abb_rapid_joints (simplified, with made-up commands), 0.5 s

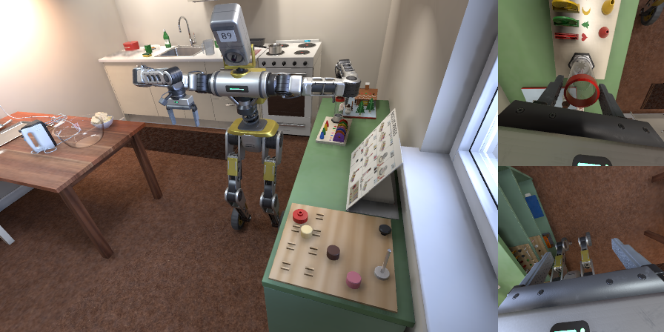R joints 116 44 -91 112 -66 98 -111, 373 -155 306, 0 0 -100, 0 -100 0, 110. L joints -57 82 -125 96 -86 -92 152, -290 470 145, 0 0 -100, -25 -97 0, 64. Torso joints 430. Base. Camera 1291 518 831, -74 -32 -59, -32 94 -10
T_ROB_R: MoveAbsJ [116.2,43.8,-91.4,111.5,-66.0,98.4,-110.7], v10, fine, tool0;
T_ROB_R: g_MoveTo 110.0;
T_ROB_L: MoveAbsJ [-57.1,82.1,-124.9,96.5,-86.0,-92.4,152.5], v10, fine, tool0;
T_ROB_L: g_MoveTo 63.7;
Set_torso [429.8];
Set_base [0.0,0.0,0.0];

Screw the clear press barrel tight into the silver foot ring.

T_ROB_L: MoveAbsJ [-57.5,82.1,-124.4,96.3,-86.0,-92.3,169.1], v10, fine, tool0;
